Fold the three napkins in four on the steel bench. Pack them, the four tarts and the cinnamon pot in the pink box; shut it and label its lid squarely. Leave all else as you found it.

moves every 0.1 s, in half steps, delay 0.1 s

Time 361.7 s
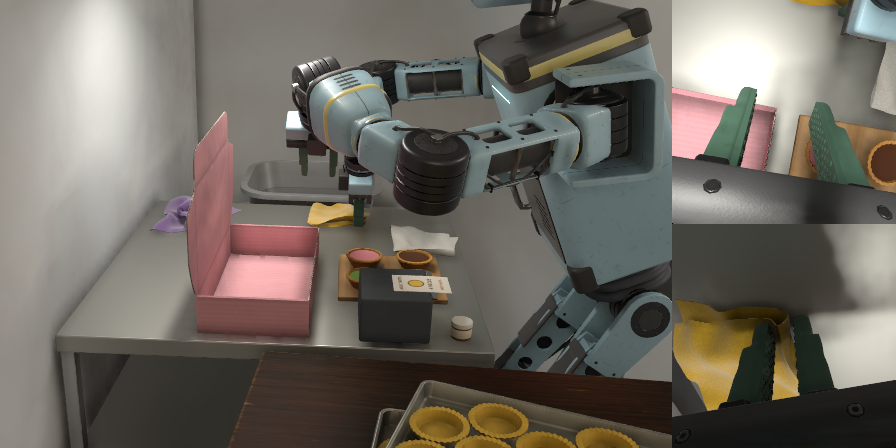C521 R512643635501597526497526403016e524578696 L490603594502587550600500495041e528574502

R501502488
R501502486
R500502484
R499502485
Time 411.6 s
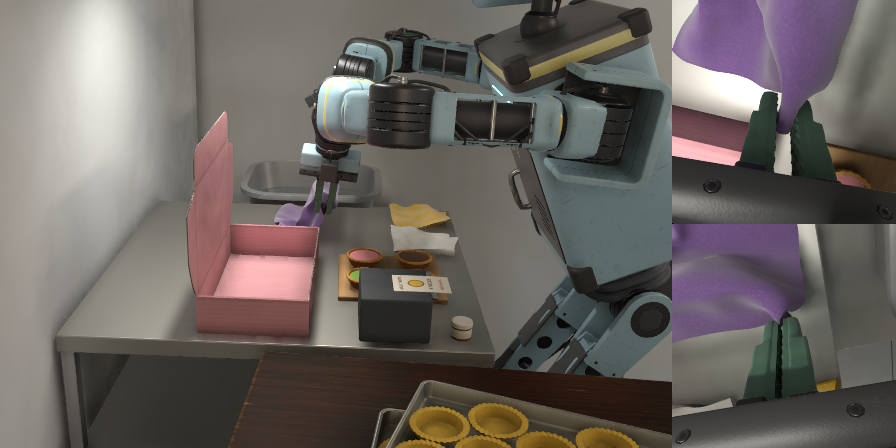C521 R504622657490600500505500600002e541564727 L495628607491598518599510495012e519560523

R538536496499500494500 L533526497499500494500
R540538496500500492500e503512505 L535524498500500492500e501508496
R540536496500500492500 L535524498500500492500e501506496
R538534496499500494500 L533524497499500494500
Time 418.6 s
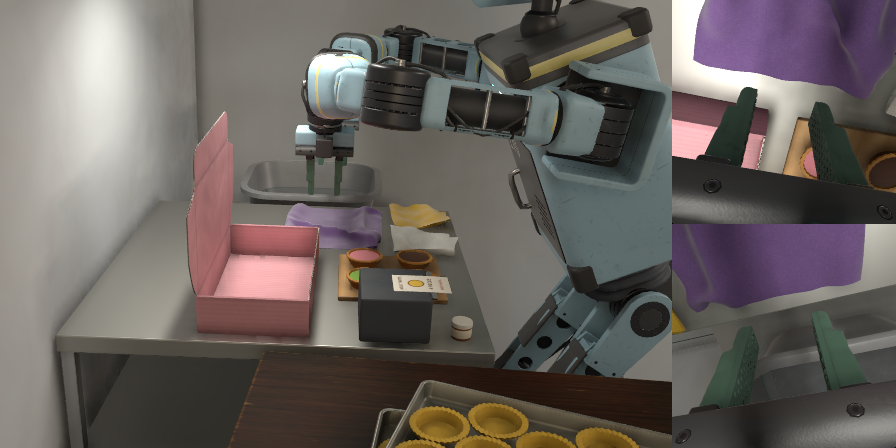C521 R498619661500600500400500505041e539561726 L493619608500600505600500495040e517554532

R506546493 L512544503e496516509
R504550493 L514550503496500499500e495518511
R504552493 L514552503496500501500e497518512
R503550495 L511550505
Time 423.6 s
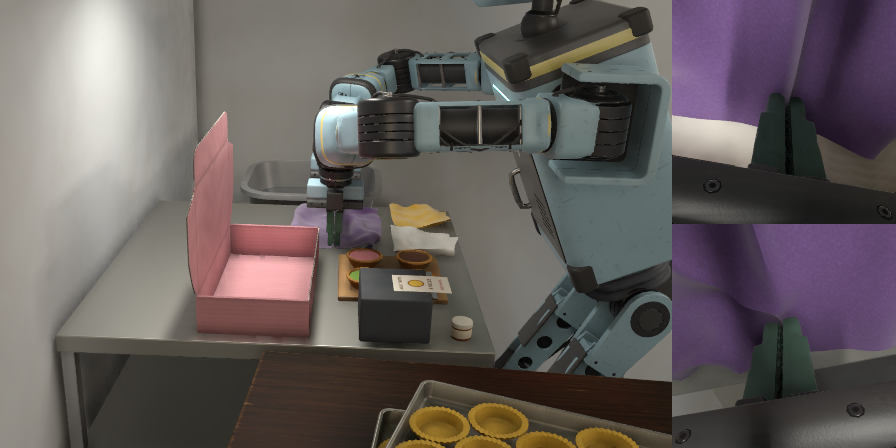C521 R500645658500600500400500505002e538574723 L499645610500600500600500495002e516567537

R502468500 L502468500498500500500
R504464501504500499500 L502464500498500500500
R506462501 L502462498496500499500
R504458501504500499500 L504458499496500499500
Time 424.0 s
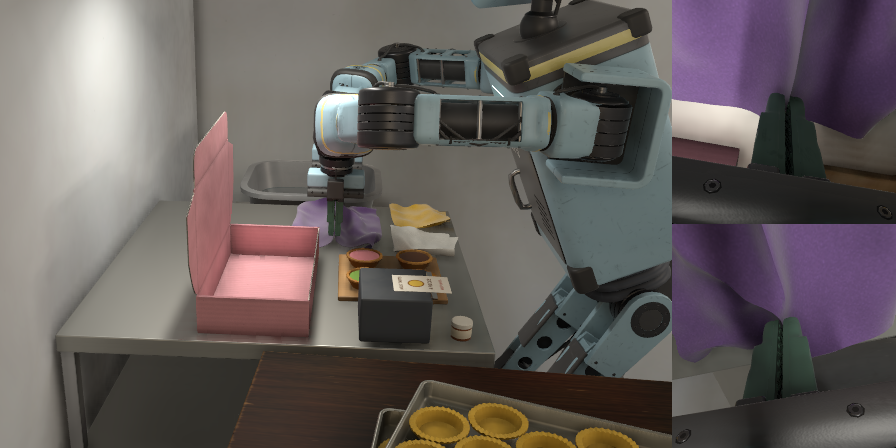C521 R501639659500600502400500505002e538570724 L499639610500600499600500495002e516563537

R503456503 L504456501496500499500
R506456501504500499500 L504454501496500499500
R504454501 L504456501496500501500e503468505
R504454501504500501500 L502456500496500501500e503468503
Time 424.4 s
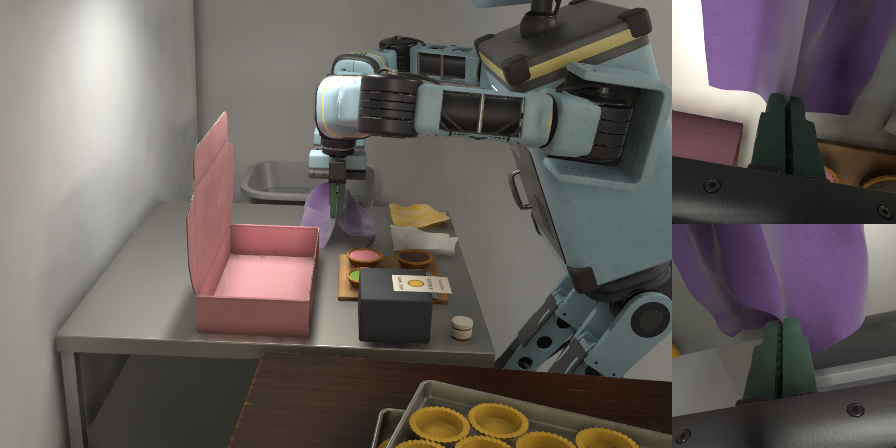C521 R502629659501600504400500505002e538566724 L500629610500600496600500495002e516558538

R503456503 L502456500e503472503
R503460503504500499500 L502458500496500499500
R504462501 L502462500
R504470501502500498500 L502470500
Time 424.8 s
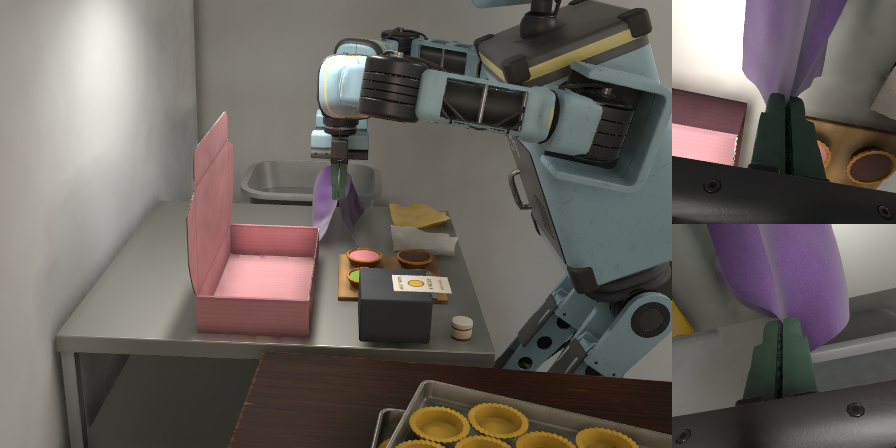C521 R502619659500600507400500505002e538560723 L500619610500600493600500495002e517551539

R502472500 L502472500498500500500
R502478500502500500500 L502478498
R502484500502500500500 L502486500498500500500
Re500486498 L500492500
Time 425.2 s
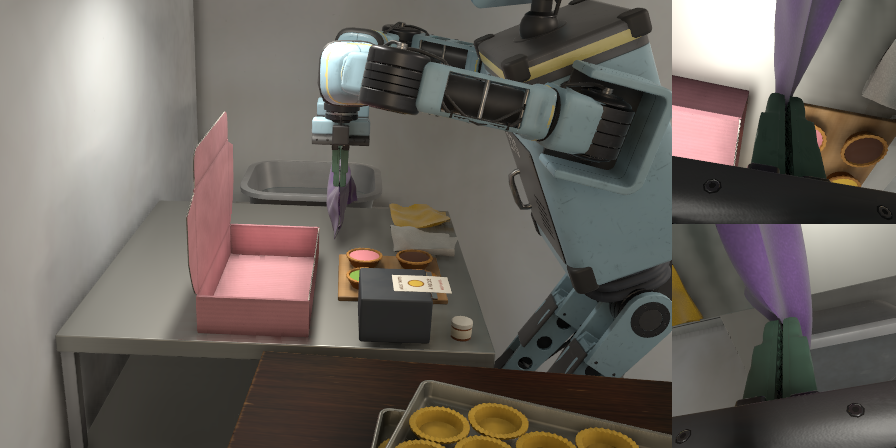C521 R503614659501600508400500505002e538558723 L501614610500600492600500495002e518549539

hold
hold
hold
hold
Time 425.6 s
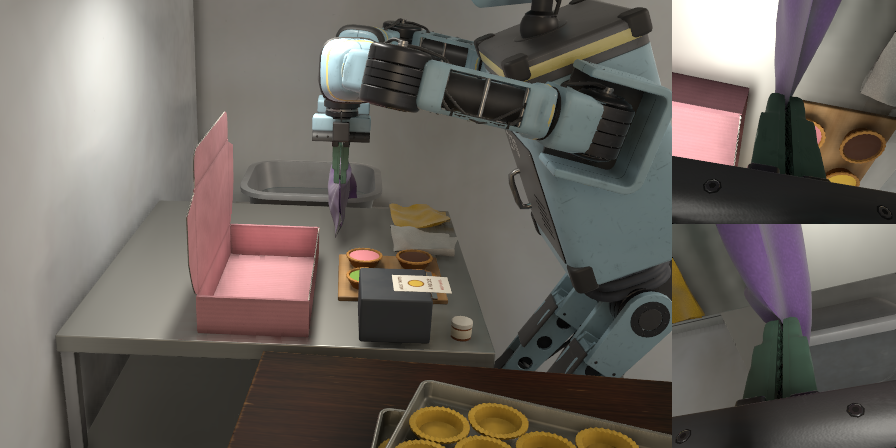C521 R503613659501600509400500505002e538557723 L501612610500600491600500495002e518548539

hold
hold
hold
hold
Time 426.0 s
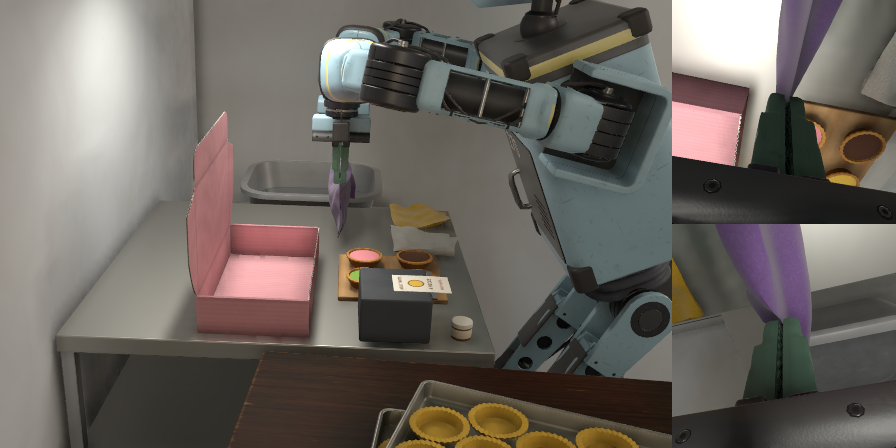C521 R503613659501600509400500505002e538557723 L501613610500600491600500495002e518548539

hold
hold
hold
hold
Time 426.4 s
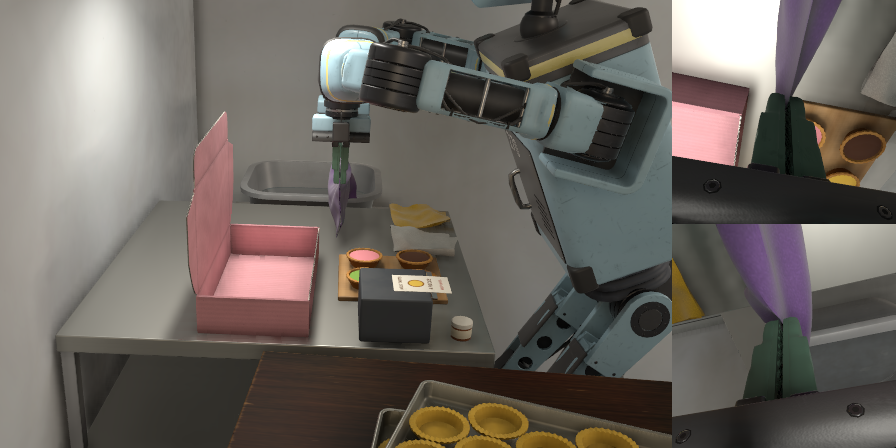C521 R503613659501600509400500505002e538557723 L501613610500600491600500495002e518548539

hold
hold
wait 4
R510500500 L510502500
R522500501 L523502499
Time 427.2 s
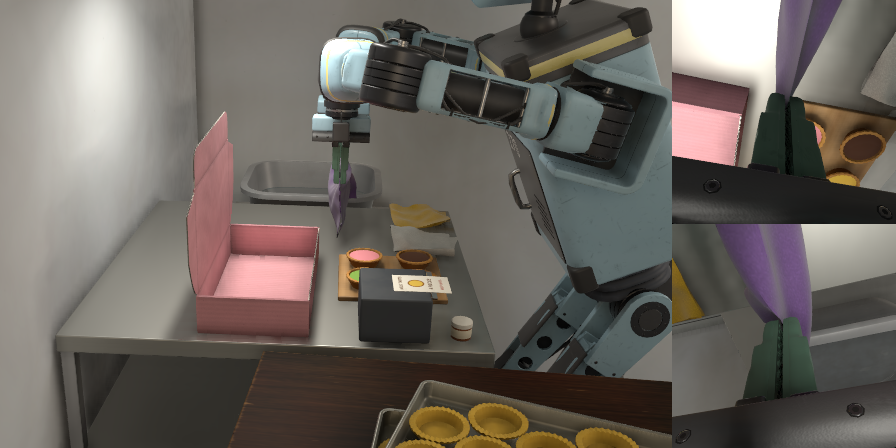C521 R503613659501600509400500505002e538557723 L501613610500600491600500495002e518548539

R531502501 L531502499
R533502499498500500500 L533500499502500500500
R535504499 L535502499e502494490
R535504499498500500500 L535504498502500500500e502494490
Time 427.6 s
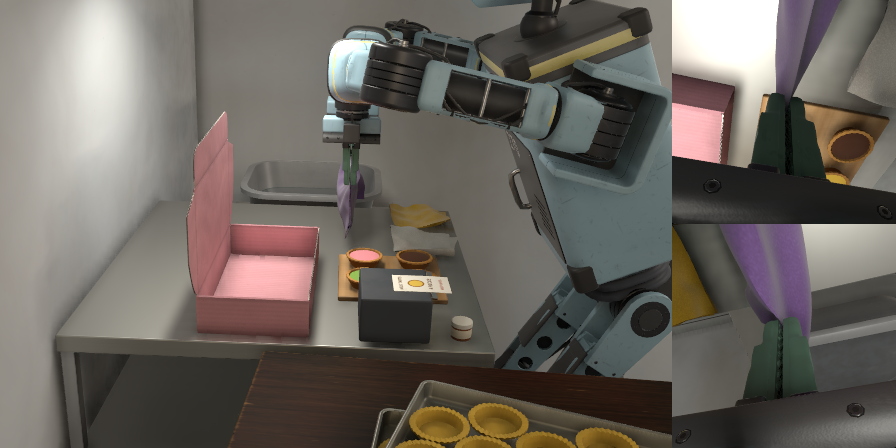C521 R509613659500600508400500505002e540557725 L507613610500600492600500495002e518548538

R533504499 L533506497e502496492
R529504500498500500500 L529504500502500498500e501498494
R522506501498500500500 L520506500502500498500
R514508501496500499500 L515508499502500498500
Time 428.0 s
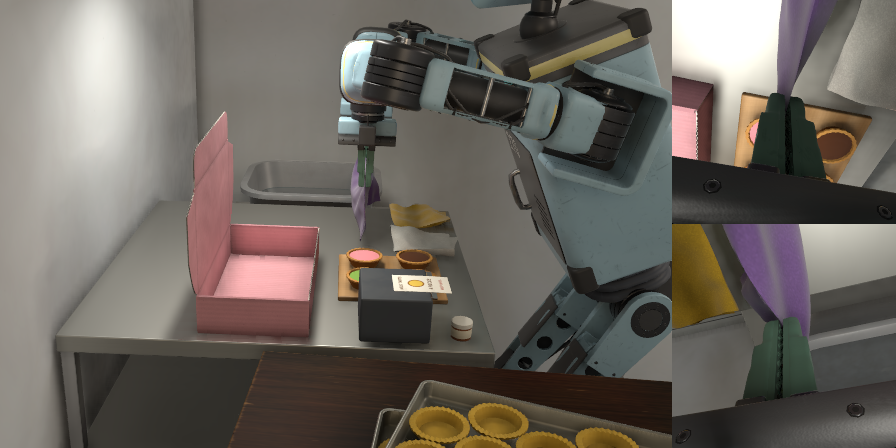C521 R517614659500600506400500505002e542558728 L514614609500600494600500495002e518547536

R504508499 L506508499502500498500
R498508500497500497500 L498508500503500497500
R494512501497500495500 L492512500503500495500
R489514502497500495500 L490514500503500495500
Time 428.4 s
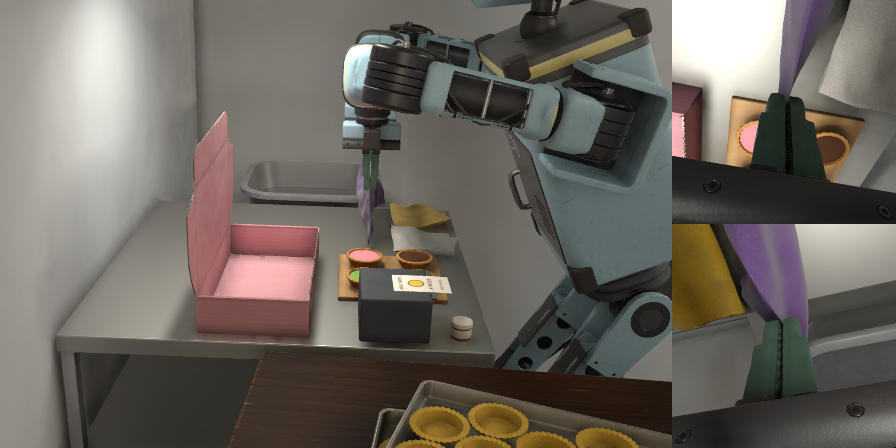C521 R518616659501600504400501505002e543559729 L515616609501600495600499495002e518548535

R487516501497500495500 L490516500503500495500
R487516501497500495500 L485516501503500497500
R484518500497500495500 L482518500503500497500
R477520501499500496500 L477520501501500494500
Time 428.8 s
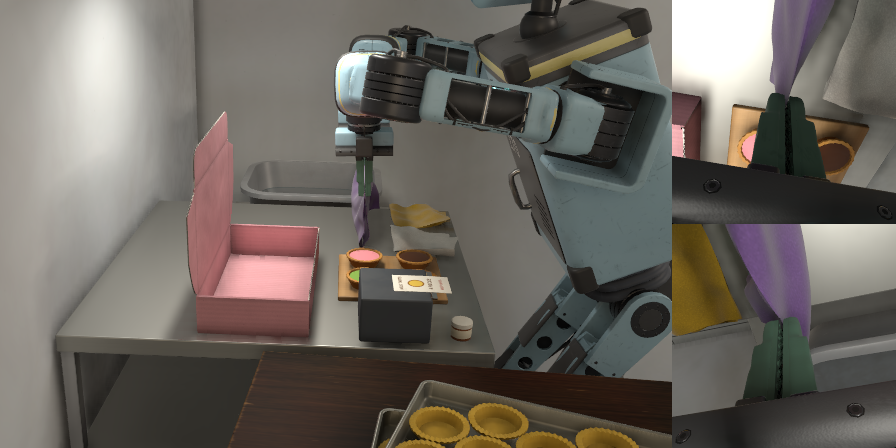C521 R515619659506600501400506505002e542562729 L512619609505600498600495495002e517553534

R471522502499500496500 L473522500501500494500
R469524501499500496500 L469524501501500496500
R467524501499500496500 L465524501501500496500
R467526501499500496500 L465524501501500496500
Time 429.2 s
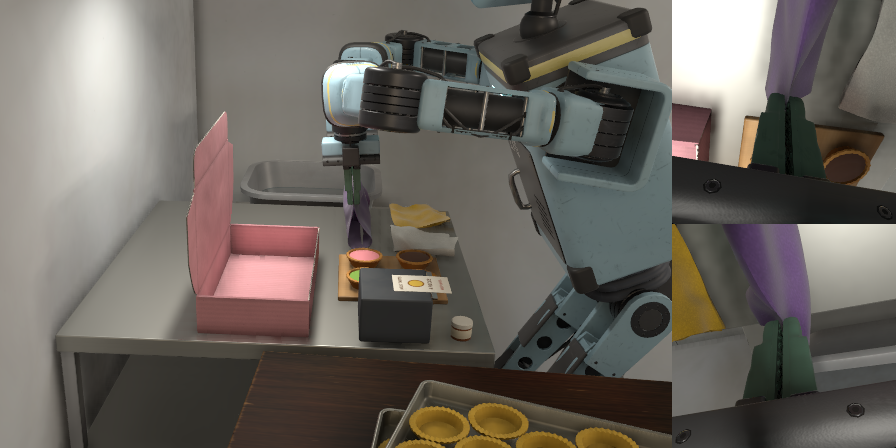C521 R509623659509600500400509505002e541564727 L507624610509600499599491495002e517556535

R467526501499500496500 L467526501501500496500
R467526503499500496500 L467528501501500496500e497514514
R467528501499500496500e487508483 L467528501501500496500
R469528501501500496500 L467526501501500496500
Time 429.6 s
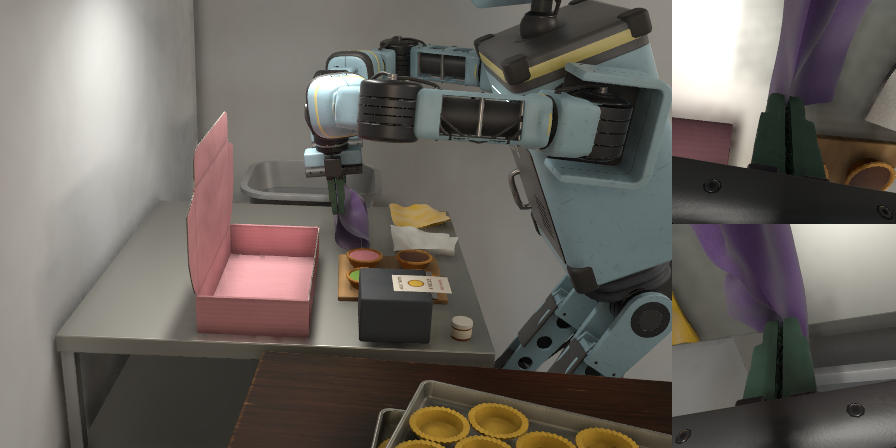C521 R501630660513599499401513504002e537568723 L499630610513599499599487495002e516561538

R469526501501500496500 L469526499499498496500
R473528502501500496500 L473528500499498496500
R475522503499500496500 L475522503501500496500
R475520503 L475520501
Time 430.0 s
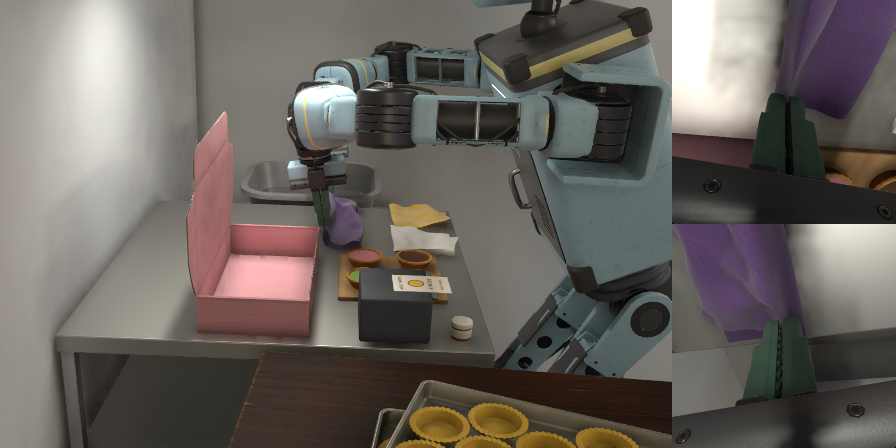C521 R495636660516599499401516504002e534570719 L492636610516599499599484496002e516566542

R477520501501500496500 L475518501498500498500
R477518501501500496500 L478518499499500496500
R479516502501500496500 L480518500499500496500
R482514500501500496500 L482514500501500496500
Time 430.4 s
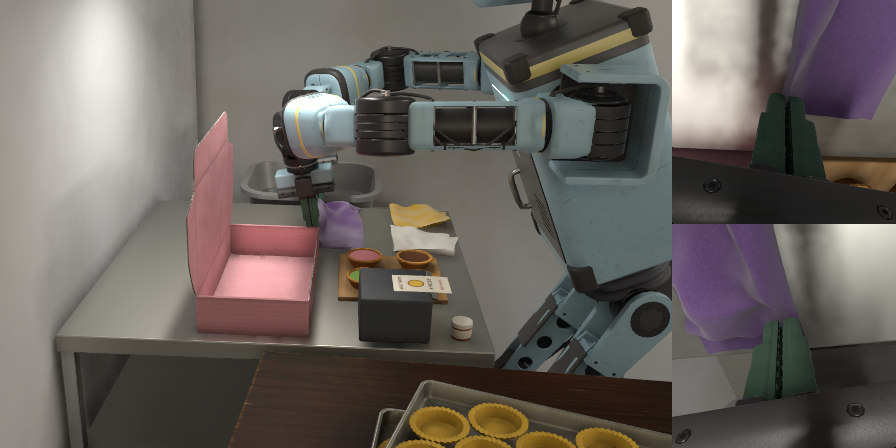C521 R490639660519598499402519504002e532572716 L488639611519598499598481495002e516569545

R487512501 L487510501
R492508500 L492508500
L494504501
hold
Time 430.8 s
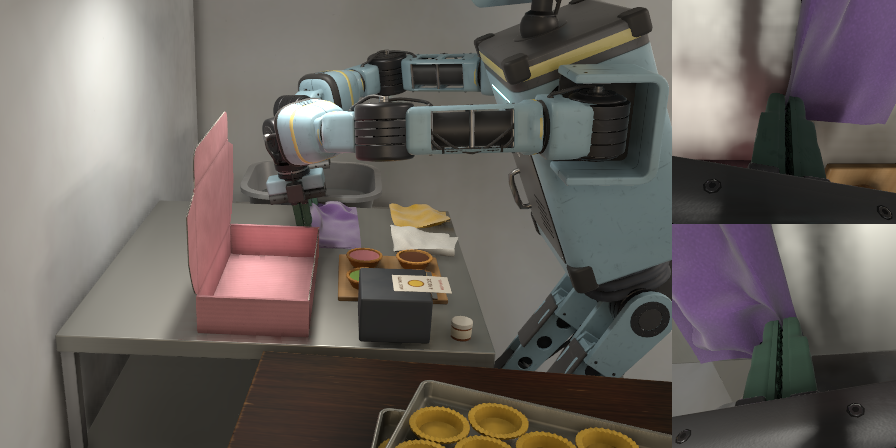C521 R487642660521598499402521505002e531574713 L485642611521598499598479495002e516571548

hold
hold
R498500500498500498510 L498500500500500500510
R496502501498500498514 L498502500500500500514
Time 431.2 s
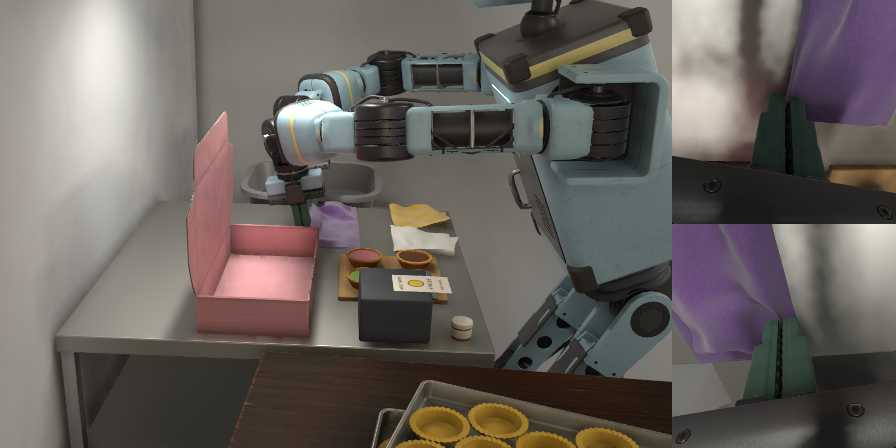C521 R487642660521598499402521504003e531574713 L485642611520598499598480495003e516571549

R494504501500500500500 L496502501
R492502500500500500503 L492502500500500500503
R490502500500500500500 L490502500
R486502499 L485502501
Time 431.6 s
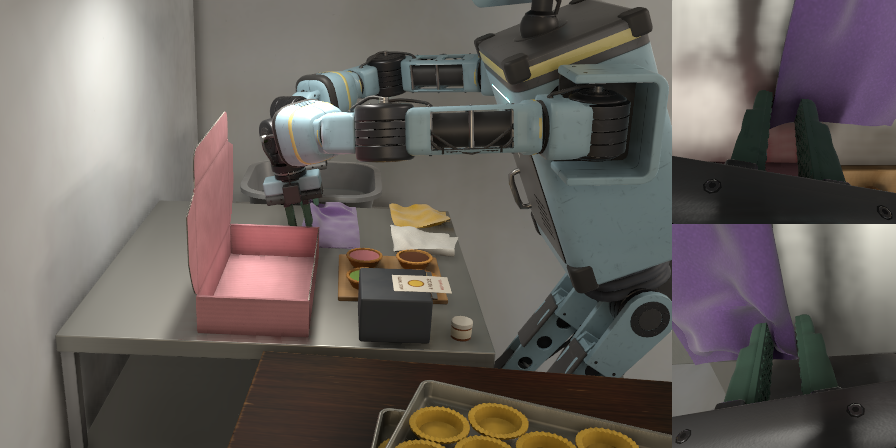C521 R486642661521598499402521504019e530574712 L483642611520598499598480495019e516571549

R482502500 L481502502
R479502502500500500505 L481502502500500500505
R484502500 L484502500
R488498499 L488498499
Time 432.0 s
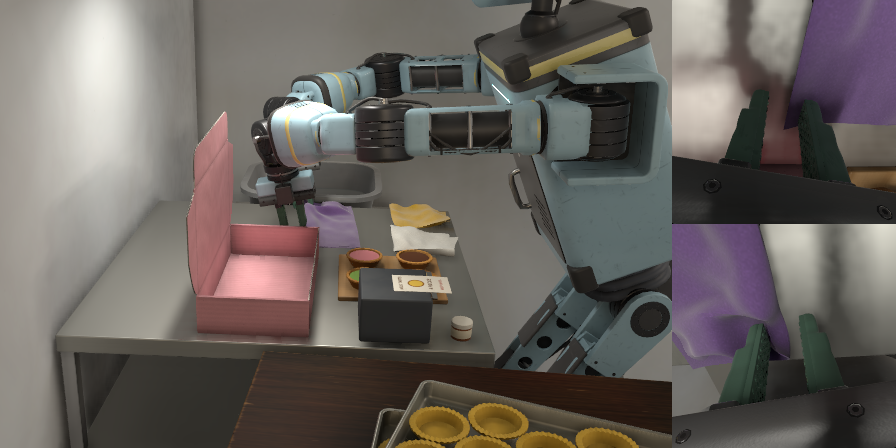C521 R481643661521598499402521504024e529575709 L479643611521598499598479495024e516573553

R494488501500498502500 L496488501501498504500
R498474502499496504504e504480511 L502474500502496509504
R502458502497492505500e504472517 L504458499505492513500e495462456
R502448502496490507500 L507448497508488518500e498454444
